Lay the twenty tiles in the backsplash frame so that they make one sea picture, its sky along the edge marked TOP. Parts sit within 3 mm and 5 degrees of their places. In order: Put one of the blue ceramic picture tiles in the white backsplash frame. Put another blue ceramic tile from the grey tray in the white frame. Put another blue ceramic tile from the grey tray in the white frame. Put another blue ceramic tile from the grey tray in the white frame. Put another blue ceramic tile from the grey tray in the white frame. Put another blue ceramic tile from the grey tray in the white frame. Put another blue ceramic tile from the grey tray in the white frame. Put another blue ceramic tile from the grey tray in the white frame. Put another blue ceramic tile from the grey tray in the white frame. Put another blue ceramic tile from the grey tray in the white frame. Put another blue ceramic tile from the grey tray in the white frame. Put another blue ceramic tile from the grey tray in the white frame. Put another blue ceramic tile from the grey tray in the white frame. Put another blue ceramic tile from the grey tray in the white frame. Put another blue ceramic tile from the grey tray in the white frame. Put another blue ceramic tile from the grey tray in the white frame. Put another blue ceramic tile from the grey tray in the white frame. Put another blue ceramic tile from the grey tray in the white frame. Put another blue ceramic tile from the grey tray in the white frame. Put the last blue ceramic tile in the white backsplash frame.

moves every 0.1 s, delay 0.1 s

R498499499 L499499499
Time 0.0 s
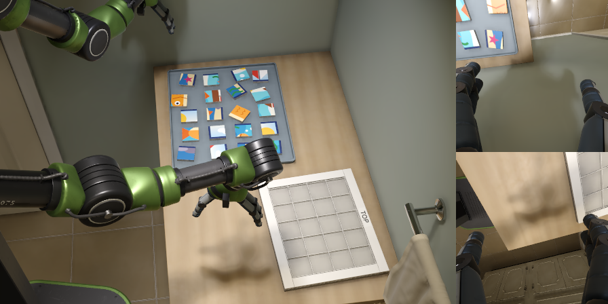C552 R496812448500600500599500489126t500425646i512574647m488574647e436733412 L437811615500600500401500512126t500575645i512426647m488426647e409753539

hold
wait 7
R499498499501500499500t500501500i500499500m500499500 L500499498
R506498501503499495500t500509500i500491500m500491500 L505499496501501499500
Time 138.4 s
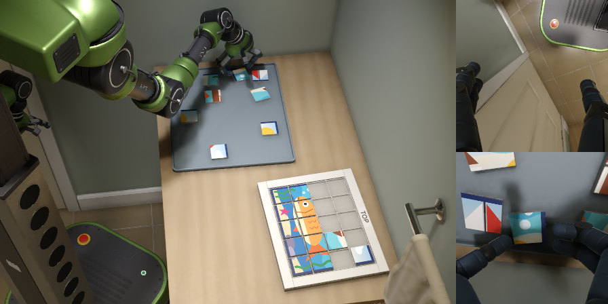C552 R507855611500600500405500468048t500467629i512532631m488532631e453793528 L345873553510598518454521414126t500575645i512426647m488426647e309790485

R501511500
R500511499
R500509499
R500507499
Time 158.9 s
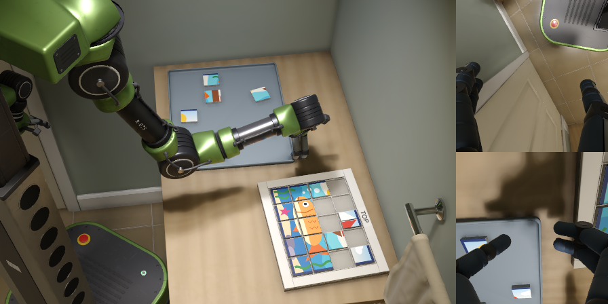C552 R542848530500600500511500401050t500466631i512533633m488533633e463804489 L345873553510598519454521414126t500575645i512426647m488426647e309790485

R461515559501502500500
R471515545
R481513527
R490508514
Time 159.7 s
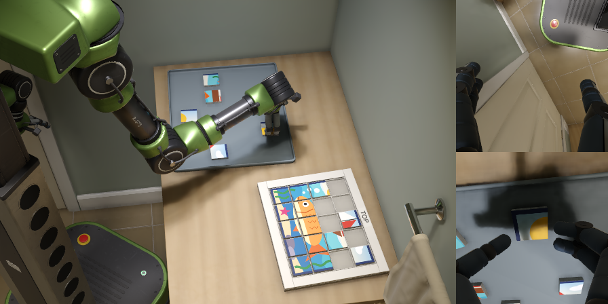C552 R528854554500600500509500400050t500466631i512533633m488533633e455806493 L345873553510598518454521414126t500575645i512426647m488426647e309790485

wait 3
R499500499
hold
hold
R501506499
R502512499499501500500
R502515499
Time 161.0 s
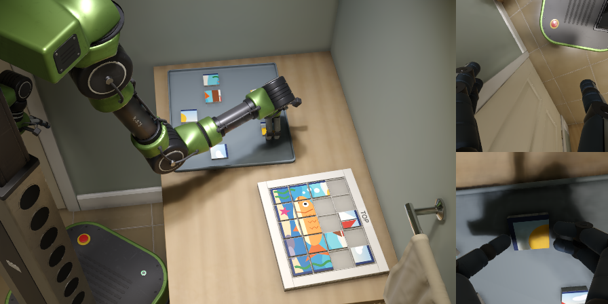C552 R528860554500600500508500400050t500466631i512533633m488533633e455806493 L345873553510598518454521414126t500575645i512426647m488426647e309790485

hold
hold
Ri500496498m500496498
Ri500488498m500488498
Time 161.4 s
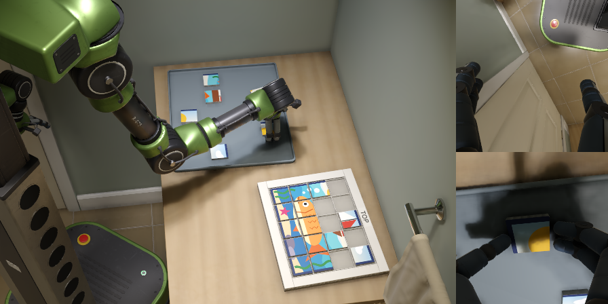C552 R528861554500600500508500400050t500466631i512533633m488533633e455806493 L345873553510598518454521414126t500575645i512426647m488426647e309790485

hold
Rt500502499i500502500m500502500
Rt500505498i500505500m500505500
hold
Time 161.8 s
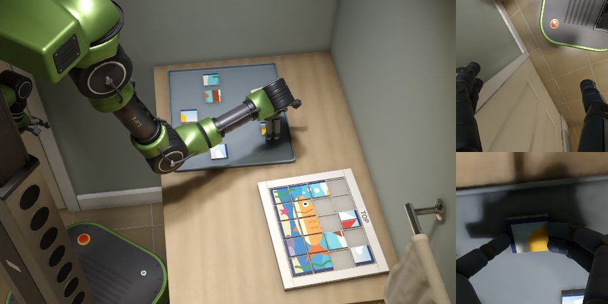C552 R528861554500600500508500400044t500466631i512527631m488527631e455806493 L345873553510598519454521414126t500575645i512426647m488426647e309790485

Rt500507497i500498498m500498498
hold
hold
Ri500497500m500497500
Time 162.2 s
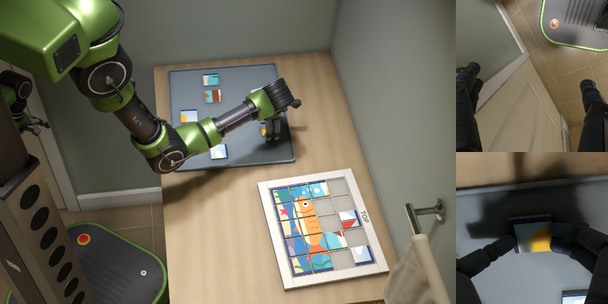C552 R528861554500600500508500400039t500472628i512528630m488528630e455806493 L345873553510598518454521414126t500575645i512426647m488426647e309790485

Rt500502500i500497500m500497500
Rt500503500i500496500m500496500
Rt500504499i500496499m500496499
R499499500t500505499i500495499m500495499
R499495500
R501489498
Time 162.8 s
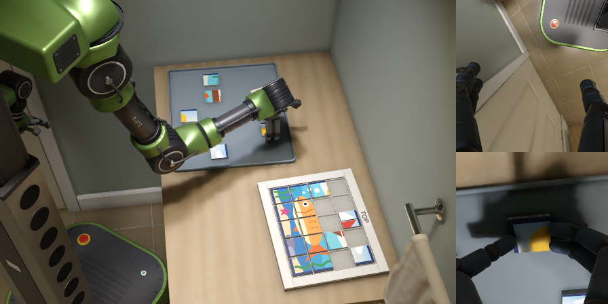C552 R528860554500600500508500400038t500473628i512528631m488528631e455806493 L345873553510598519454521414126t500575645i512426647m488426647e309790485

R507481491500499500500
R515475481
R529472464500498500500
R542473448500498500500
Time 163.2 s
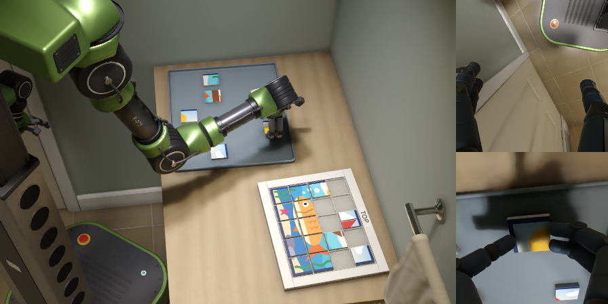C552 R530856552500600500509500400038t500472629i512527631m488527631e456805493 L345873553510598518454521414126t500575645i512426647m488426647e309790485

R553478435500497500500
R560484428500497500500
R563492424500496500500
R563497422500496500500
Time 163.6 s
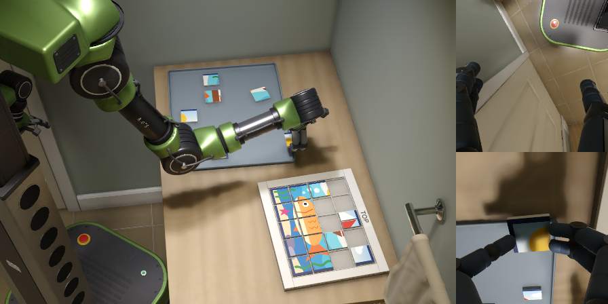C552 R547849531500600500512500401038t500472629i512527631m488527631e465803490 L345873553510598519454521414126t500575645i512426647m488426647e309790485

R561503424500496499500
R557508429500497499500
R546512442500497499500
R534513456
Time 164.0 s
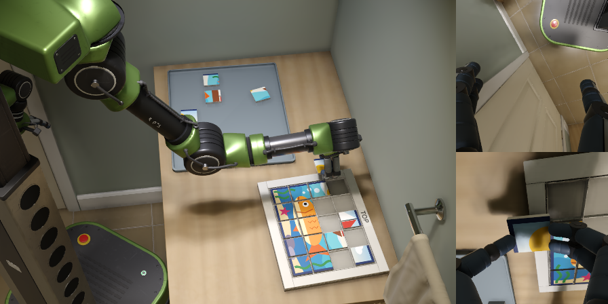C552 R566850508500600501516501401037t500472629i512527631m488527631e481795484 L345873553510598519454521414126t500575645i512426647m488426647e309790485

R520510473
R510506486
R503503494
hold
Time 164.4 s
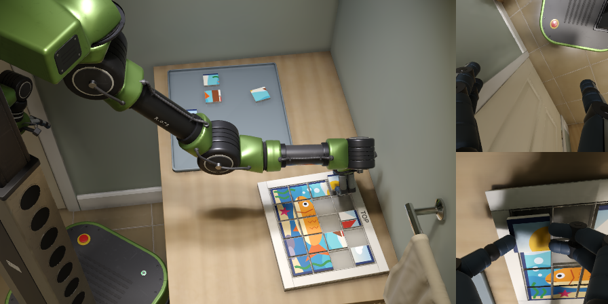C552 R573854500500600501517501402037t500472629i512527631m488527631e490789480 L345873553510598519454521414126t500575645i512426647m488426647e309790485

hold
hold
R500501499
R500504498
R500506498
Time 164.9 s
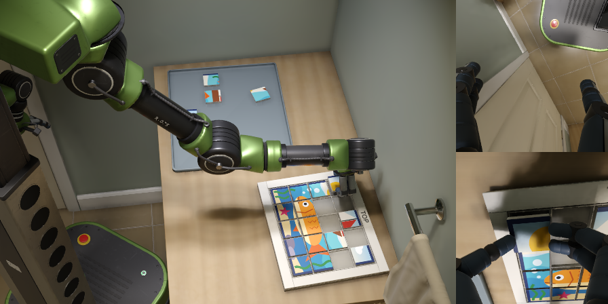C552 R573855499500600500517500402037t500472629i512527631m488527631e490788480 L345873553510598519454521414126t500575645i512426647m488426647e309790485

R500508498
R499507499
R499505500t500504498i500497499m500497499
R499503500t500501500i500499500m500499500
